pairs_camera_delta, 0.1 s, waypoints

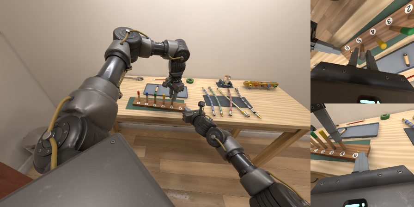R 187 34 734, -20 -35 92, 98 -13 16, 0. L 108 -36 742, 0 76 65, -55 -54 63, 23. Camera 535, 0 -76 -65

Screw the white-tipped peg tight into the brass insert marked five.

R: position x=+1 y=+5 z=+4 rotation rx=-0.6 ry=+0.2 rz=-0.2 | L: position x=+0 y=+0 z=+2 rotation rx=-0.3 ry=-29.7 rz=-25.2
